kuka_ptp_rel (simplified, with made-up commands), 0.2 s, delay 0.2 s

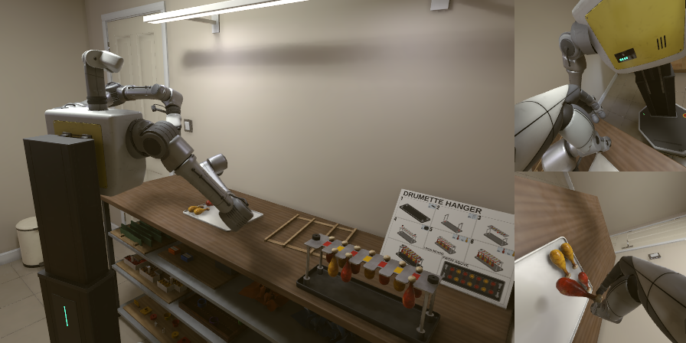R joints 18 39 -34 127 28 -63 -27, 593 -174 143, 56 -16 -81, 31 95 3, 6, tips 16 34 134, 17 65 135, 7 48 68, -11 46 60. L joints 97 40 -66 121 132 -64 -45, 374 -66 388, 0 0 -100, 79 61 0, 35, tips 14 -25 134, 25 -77 136, 7 -76 135, -11 -44 71. Torso joints 874. Base. Camera -832 -964 691, 89 36 -27, 38 -92 2

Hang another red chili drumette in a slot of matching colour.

R: PTP_REL {A1 -1.72, A2 7.27, A3 6.66, A4 -0.58, A5 13.05, A6 4.82, A7 -4.70}
R: GRIP(0.0)
L: PTP_REL {A1 -0.06, A2 0.02, A3 -0.05, A4 0.07, A5 -0.07, A6 0.05, A7 -0.02}
